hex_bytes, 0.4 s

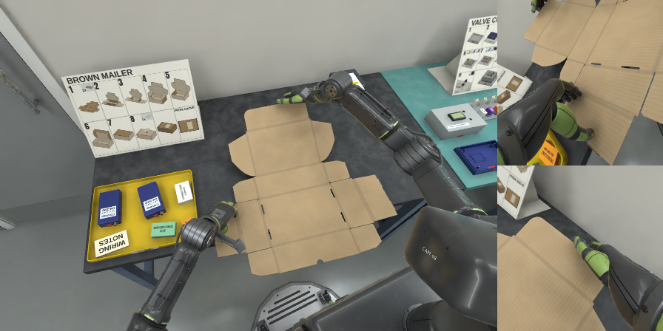R 155 726 686, -20 97 -14, -47 3 88, 0, tips 64 96 80, 24 82 105, 5 84 111, -13 78 106, -32 69 91. L -76 832 307, 0 100 1, -37 1 -93, 75, tips 15 -1 124, 21 -91 126, 4 -91 125, -12 -93 122, -28 -92 108. Base. Camera 848, -1 84 54, 100 1 0

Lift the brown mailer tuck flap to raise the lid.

9F558450D8447EC804FFF8008008007FE7F380580080080080080080080080080080480781180080080032F7FA7F180A8008008008047E780C800800800800800800800800800
